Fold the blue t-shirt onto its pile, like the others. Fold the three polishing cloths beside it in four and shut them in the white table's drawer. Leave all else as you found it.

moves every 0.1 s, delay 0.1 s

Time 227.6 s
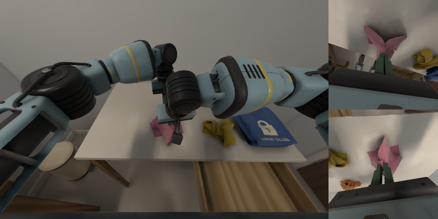C546 R505591318494594534402500481008e586539298 L501589338506595468598500519002e443542302 E500546

R506479500500488500500 L501479498500488500500e492488500
R509481500500487500500 L502481498500486500500e490487499
R512482500500486500500 L503482497499486500500
R514483500500486500500 L504483496499486500500
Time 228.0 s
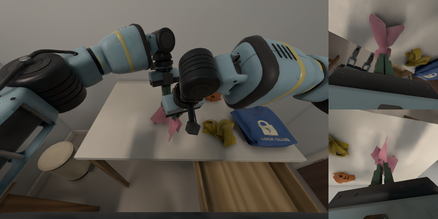C546 R508582318487594532407500463008e591535296 L502580338512595470593500537002e440536302 E500546

R516486501500486500500 L504486496500486500500
R515489501500486500500e520497490 L504488496500486500500
R513492501500486500500 L504491496500486500500
R513493501500487500500 L505493497500486500500
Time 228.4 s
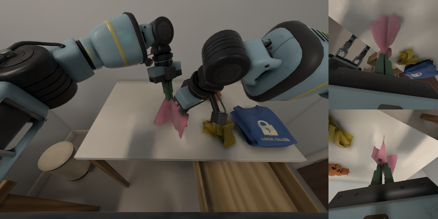C546 R515576319481594529417500444008e601534292 L504574336518595473583500556002e436533301 E500546

R514494501500487500500 L507495497500486500500
R515495502499486500500e509501495 L508494496500486500500e495493498
R516495503500486500500 L510494495500486500500e496491498
R518494503500486500500 L511494494500486500500
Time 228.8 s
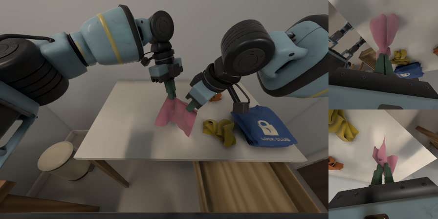C546 R521573319475594523431500428008e608534287 L507571334523595478569500573002e433530301 E500546

R519494502500486500500 L512493494500487500500
R519496502500486500500 L513496494500487500500
R519495503500486499500 L514496494500486500500
R519496503500486499500 L514495493500486500500
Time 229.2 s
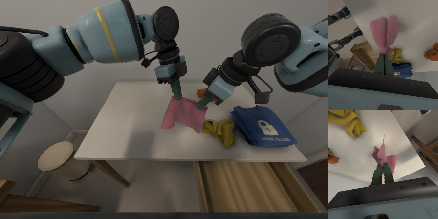C546 R530570321470594518448500415007e615536282 L513569331528595483552500585002e432527300 E500546

R519496503500486500500 L514496493500486499500
R519497502500487500500 L514497493500486499500e502491498
R518498502500487500500 L513497493499486500500
R516498502500486500500 L512497493500486501500
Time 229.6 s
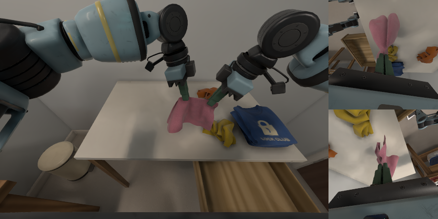C546 R538569322467594511467500406002e620538278 L519567328531594490532500595002e433524299 E500546

R515499501500486499500 L512499493500486500500
R515500500500486499500 L512500492500486500500
R515500500500486500500 L513500492500486500500
R516500500500486500500 L514500492500487500500
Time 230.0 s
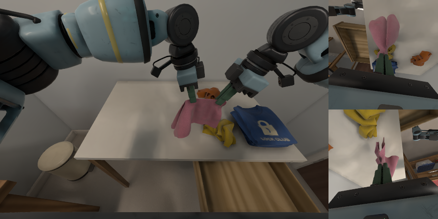C546 R545569322466594504489500401002e622540276 L525567325533594497511500599002e435521298 E500546

R516500500500486500500 L514500491500487500500e509489496
R515501500500486500500 L514500491500486500500e510485494
R514501499500486499500 L514501490500486500500e512488495
R513501500500487499500 L514501490500486500500
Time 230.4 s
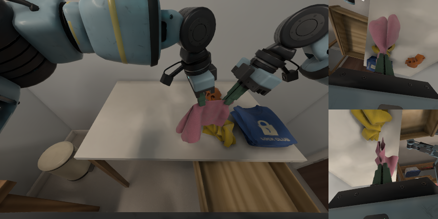C546 R551569322466594496510500401002e624542274 L531567321533594504490500599002e439516296 E500546

R513502501500487500500 L514502491500486501500
R513502500500486500500e501499499 L514502490499486500500
R512503500500486500500e500499500 L514503489500486500500
R510503500501487500500e500501500 L513504490500486500500
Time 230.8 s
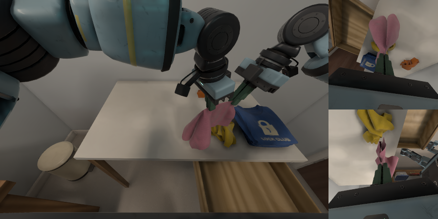C546 R557569322467594489531500405002e624542273 L538567316531594510469500595002e444512294 E500546

R508503500500489500500 L511503492500489500500
R506503500500492499500 L508503494500493500500
R502502500500496499500 L504501497500496500500
hold
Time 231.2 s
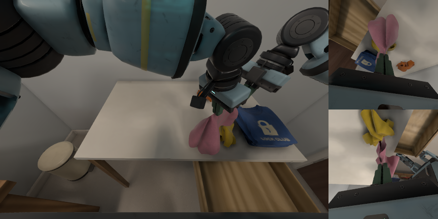C546 R560571322469594485545500411002e624543274 L542569313530594515455500589002e450509292 E500546

hold
hold
hold
hold
